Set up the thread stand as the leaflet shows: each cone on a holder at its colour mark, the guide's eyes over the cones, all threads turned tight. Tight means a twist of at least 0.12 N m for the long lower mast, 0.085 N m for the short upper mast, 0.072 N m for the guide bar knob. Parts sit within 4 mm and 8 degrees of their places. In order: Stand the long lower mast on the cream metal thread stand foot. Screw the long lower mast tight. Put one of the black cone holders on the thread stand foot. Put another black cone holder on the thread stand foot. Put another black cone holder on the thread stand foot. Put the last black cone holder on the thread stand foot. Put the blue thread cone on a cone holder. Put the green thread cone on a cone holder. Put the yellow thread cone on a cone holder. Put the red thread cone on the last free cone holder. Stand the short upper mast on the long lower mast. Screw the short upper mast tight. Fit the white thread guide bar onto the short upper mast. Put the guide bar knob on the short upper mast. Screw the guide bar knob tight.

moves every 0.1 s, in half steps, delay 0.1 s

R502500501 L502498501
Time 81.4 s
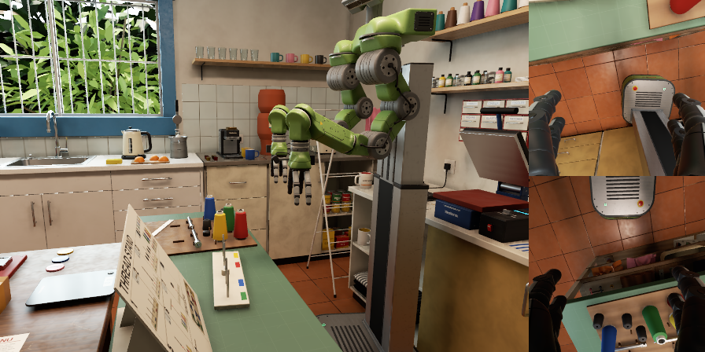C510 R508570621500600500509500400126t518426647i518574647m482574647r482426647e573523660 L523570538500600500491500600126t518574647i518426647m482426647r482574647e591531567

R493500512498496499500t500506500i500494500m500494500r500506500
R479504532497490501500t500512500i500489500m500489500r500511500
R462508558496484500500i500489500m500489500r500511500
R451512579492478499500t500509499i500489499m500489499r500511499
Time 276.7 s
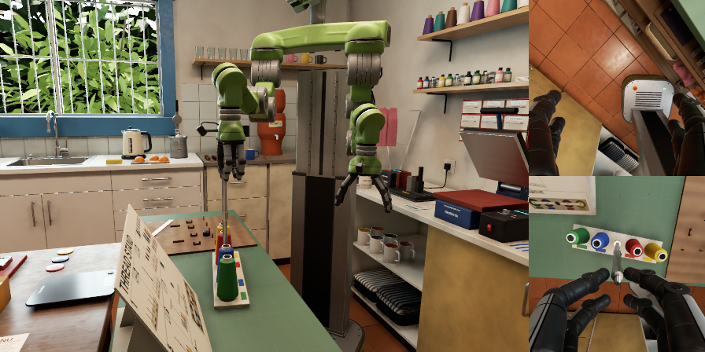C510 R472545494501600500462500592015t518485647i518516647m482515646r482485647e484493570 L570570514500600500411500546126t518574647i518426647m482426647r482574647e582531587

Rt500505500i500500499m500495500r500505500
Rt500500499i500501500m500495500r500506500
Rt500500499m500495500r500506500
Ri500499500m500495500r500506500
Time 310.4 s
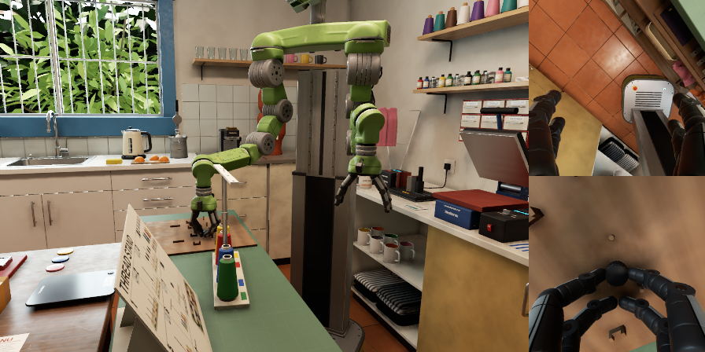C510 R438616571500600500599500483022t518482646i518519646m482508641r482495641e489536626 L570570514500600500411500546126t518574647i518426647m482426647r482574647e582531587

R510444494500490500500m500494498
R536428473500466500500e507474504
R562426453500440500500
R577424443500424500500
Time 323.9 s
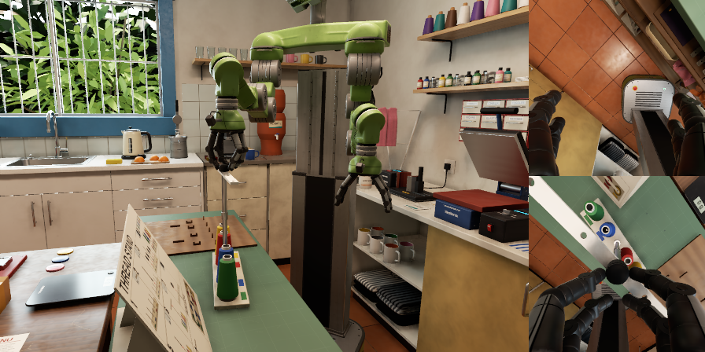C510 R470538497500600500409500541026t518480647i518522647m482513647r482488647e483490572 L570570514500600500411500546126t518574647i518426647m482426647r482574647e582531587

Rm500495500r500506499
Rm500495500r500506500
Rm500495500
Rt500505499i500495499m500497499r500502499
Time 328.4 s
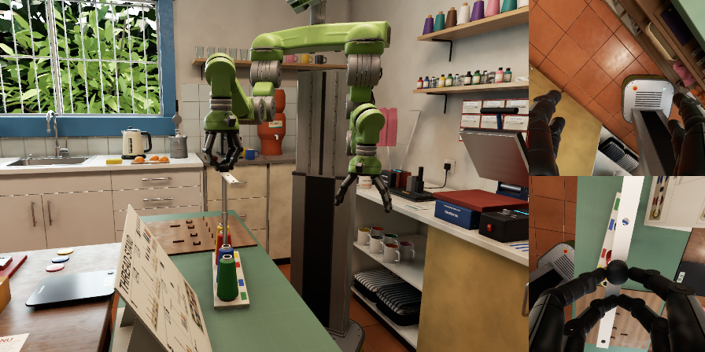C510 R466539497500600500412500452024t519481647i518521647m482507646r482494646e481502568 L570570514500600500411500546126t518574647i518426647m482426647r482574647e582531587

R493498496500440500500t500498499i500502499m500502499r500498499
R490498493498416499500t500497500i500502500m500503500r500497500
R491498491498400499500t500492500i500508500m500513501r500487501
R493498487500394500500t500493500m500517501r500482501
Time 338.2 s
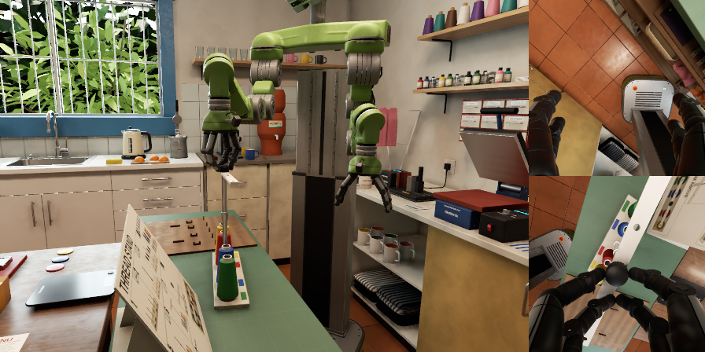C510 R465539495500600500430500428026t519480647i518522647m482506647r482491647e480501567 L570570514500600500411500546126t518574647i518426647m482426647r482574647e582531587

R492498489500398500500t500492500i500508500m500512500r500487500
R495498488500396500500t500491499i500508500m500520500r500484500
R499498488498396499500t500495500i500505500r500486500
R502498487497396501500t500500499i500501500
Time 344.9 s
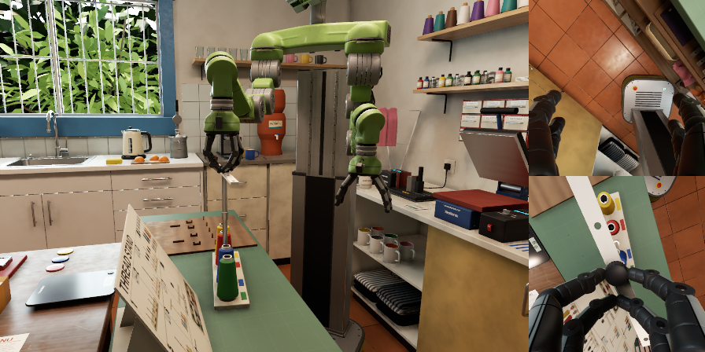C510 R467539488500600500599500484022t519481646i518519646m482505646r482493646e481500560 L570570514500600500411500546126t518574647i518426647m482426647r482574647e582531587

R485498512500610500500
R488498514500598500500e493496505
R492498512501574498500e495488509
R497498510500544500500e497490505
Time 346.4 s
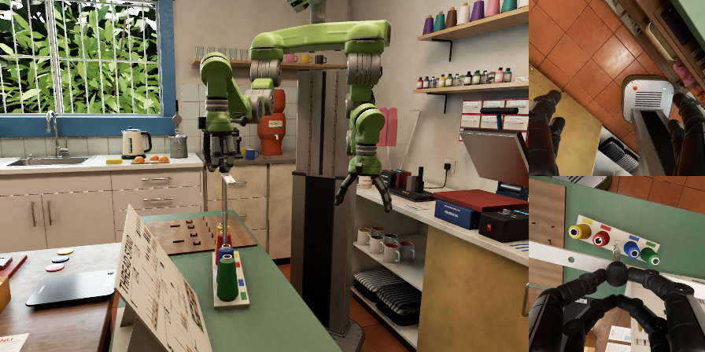C510 R464539490500600500551500414020t518483645i518519646m482504645r482495645e479501562 L570570514500600500411500546126t518574647i518426647m482426647r482574647e582531587

R498496508498530499500e498496504
R498498508498540499500e499492506
R497498510500546500500e500494504
R499496511500546500500e498494504
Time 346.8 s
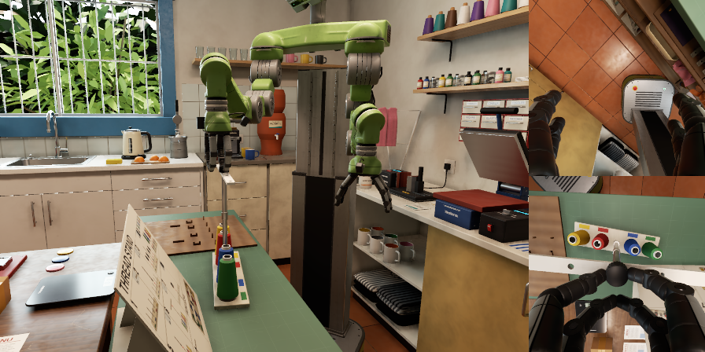C510 R464539491501600500532499405020t518482645i518519646m482504645r482495645e479500563 L570570514500600500411500546126t518574647i518426647m482426647r482574647e582531587

R499498511500546500500e500494504
R500496509500548500500e500496504
R499496511500548500500e500496504
R501496512500546500500e500496504
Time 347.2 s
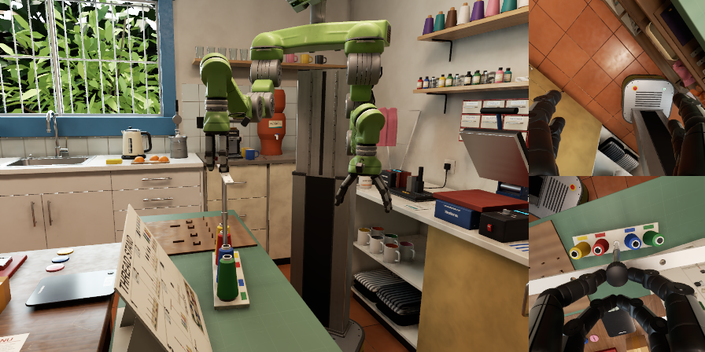C510 R463539492500600500499500400020t517482645i518519646m482504645r482495645e479500565 L570570514500600500411500546126t518574647i518426647m482426647r482574647e582531587

R502498510500546500500t502532482i499455471e500496504
R502498510500548500500i499455471e501496503
R502496510500550500500i498455471e500496504
R502496510500546500500i498455471e501498503
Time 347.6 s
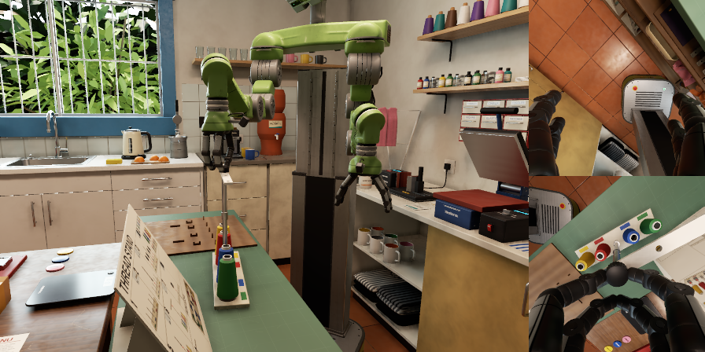C510 R464539494500600500467500406020t517482645i518519646m482504645r482495645e480499566 L570570514500600500411500546126t518574647i518426647m482426647r482574647e582531587

R501498507500530500500i498455470
Ri498455470
Ri498455471
Ri498455471
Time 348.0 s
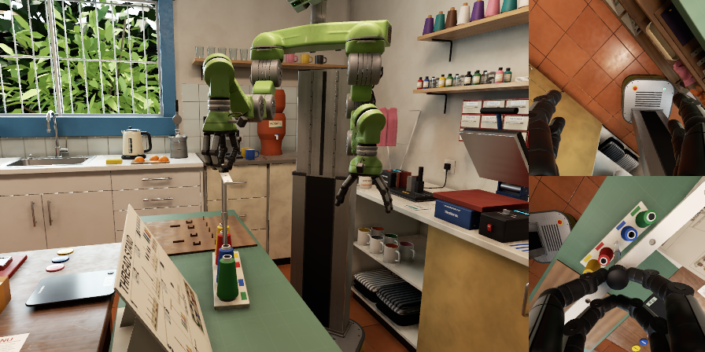C510 R465539494500600500447500415019t519484645i518518645m482504645r482495645e480500567 L570571514500600500411500546126t518574647i518426647m482426647r482574647e582531587

R495498506500502500500t500524488i498464480m500467476r500534476
Rt500508497i499486496m500487494r500513494
Rt500499500i500500501m500500501r500500501
R495498506t500499500i500501500m500501500r500499500
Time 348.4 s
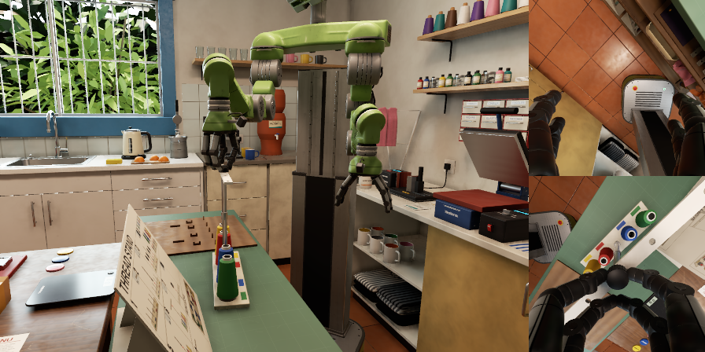C510 R465539494500600500447500415020t518483645i518519646m482505646r482494646e480499567 L570570514500600500411500546126t518574647i518426647m482426647r482574647e582531587

Rt500499499i500501499m500501499r500499499
Rt500499500i500501499m500501499r500499499
Rt500495500i500504499m500507499r500493499
Rt500486501i500512500m500519501r500482501
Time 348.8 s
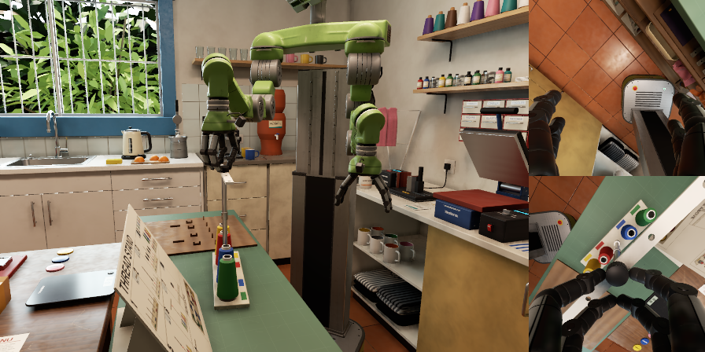C510 R464539495500600500447500416026t518480645i518522646m482507646r482492646e480499567 L570570514500600500411500546126t518574647i518426647m482426647r482574647e582531587

Rt500480501i500517500m500526501r500475501
Rt500482501i500517501m500525501r500476501
Rt500491500i500509500m500517500r500484500
Rt500499500i500503500
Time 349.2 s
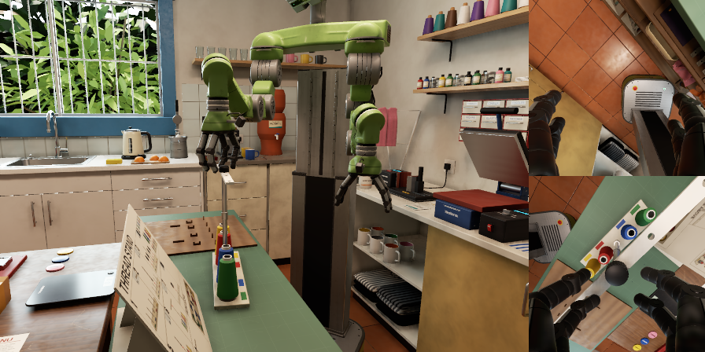C510 R464539495500600500447500415062t518460647i518538647m482532647r482468647e480499567 L570570514500600500411500546126t518574647i518426647m482426647r482574647e582531587

Rt500503500i500499500
hold
hold
R501496503i500499500
R501490503
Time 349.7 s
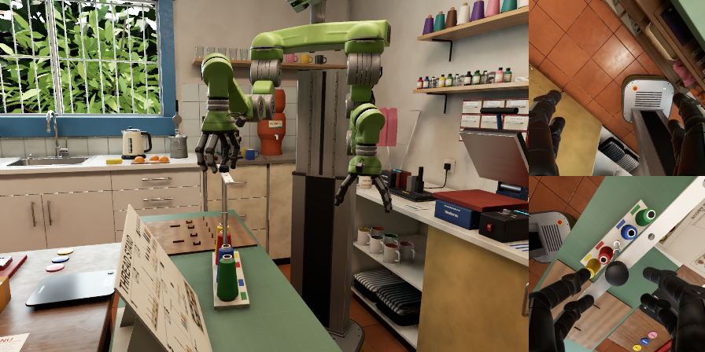C510 R464539495500600500447500415061t518462647i518539646m482538646r482463646e480499567 L570570514500600500411500546126t518574647i518426647m482426647r482574647e582531587

R500468504e498470499
R502444510e500446504
R506432532e503438524
R509436556e508448547
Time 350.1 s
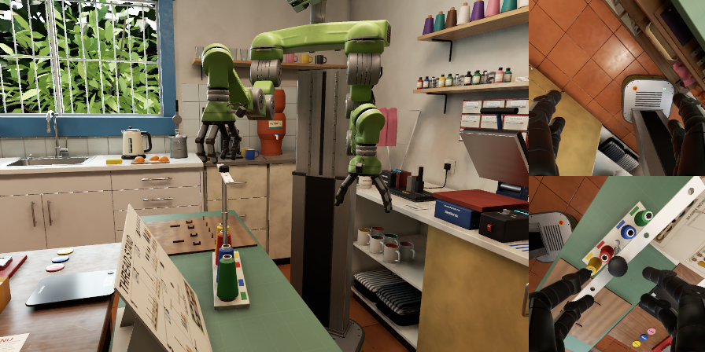C510 R464531496500600500447500415060t518462647i518538646m482538646r482462646e480494567 L570570514500600500411500546126t518574647i518426647m482426647r482574647e582531587

R513450572e511464557
R513464572
R508482547
R503494517
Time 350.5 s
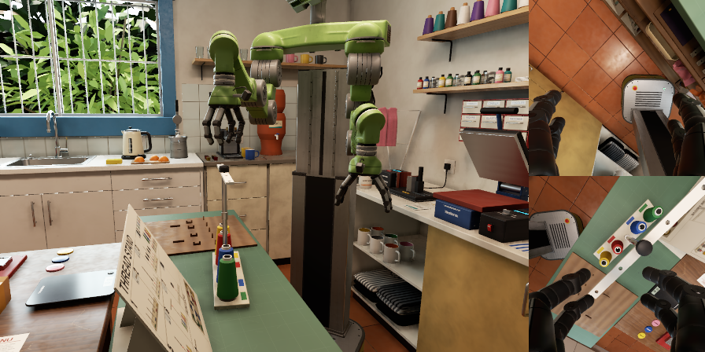C510 R467521509500600498447499415060t518462647i518538646m482538646r482462646e483486579 L570570514500600500411500546126t518574647i518426647m482426647r482574647e582531587

hold
hold
hold
hold
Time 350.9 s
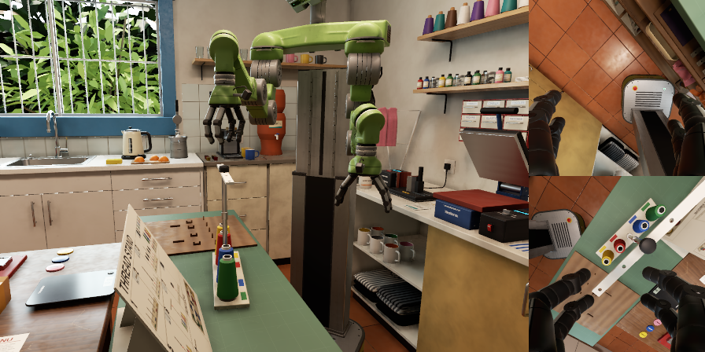C510 R467522509500600500447500415060t518462647i518538646m482538646r482462646e483485580 L570571514500600500411500546126t518574647i518426647m482426647r482574647e582531587

hold
R501498507
hold
R501500503
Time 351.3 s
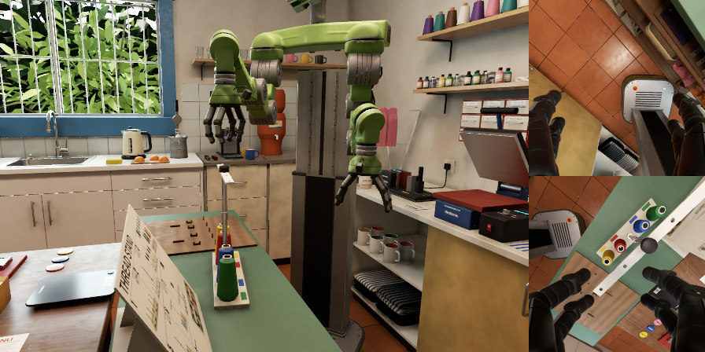C510 R467521510500600500447500415060t518462647i518538646m482538646r482462646e483485581 L570570514500600500411500546126t518574647i518426647m482426647r482574647e582531587

hold
hold
hold
hold
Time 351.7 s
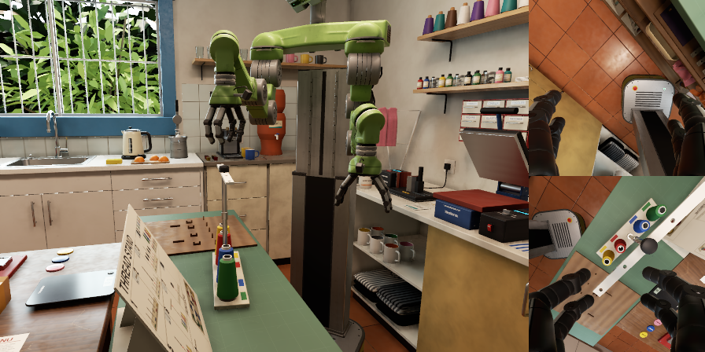C510 R467521510500600500447500415060t518462647i518538646m482538646r482462646e483485581 L570570514500600500411500546126t518574647i518426647m482426647r482574647e582531587

hold
hold
hold
hold
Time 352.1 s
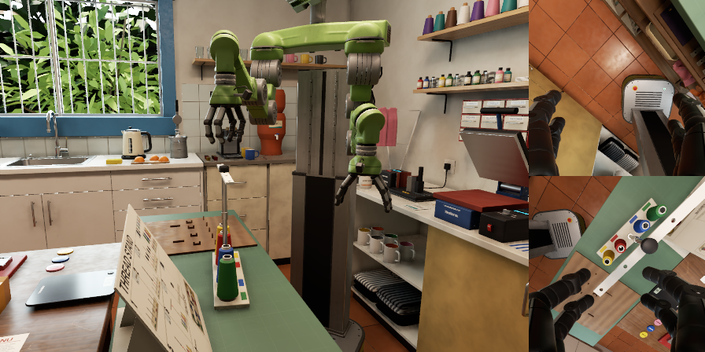C510 R467521510500600500447500415060t518462647i518538646m482538646r482462646e483485581 L570570514500600500411500546126t518574647i518426647m482426647r482574647e582531587

hold
hold
hold
hold
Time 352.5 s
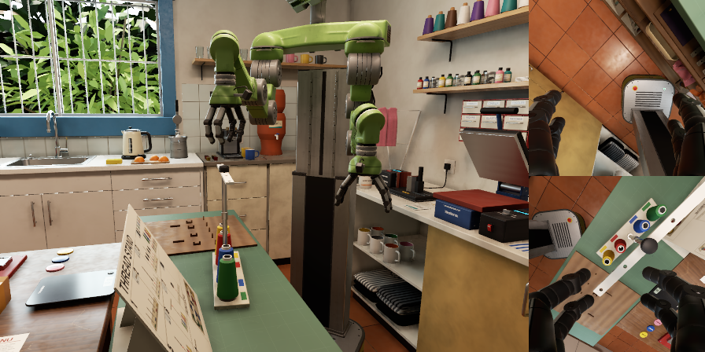C510 R467521510500600500447500415060t518462647i518538646m482538646r482462646e483485581 L570570514500600500411500546126t518574647i518426647m482426647r482574647e582531587

done
